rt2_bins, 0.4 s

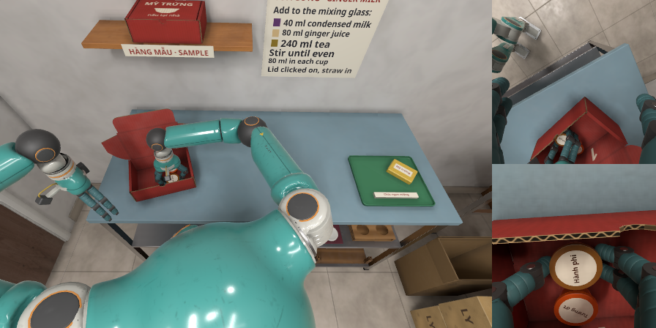R 505 13 23, 1 1 -100, 13 99 1, 41, tips 0 -29 145, 12 29 147, -12 30 147. L 394 231 205, -1 0 -100, 84 54 -1, 126, tips 0 75 146, 12 -74 146, -12 -74 147. Base. Camera -79 -18 833, 54 -26 -80, -41 -91 2

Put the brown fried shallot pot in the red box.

0 128 128 128 128 128 128 155 128 121 129 128 136 129 128 135 129 128 128 128 128 128 128 0 128 128 128 128 128 128 128 128 128 128 128 128
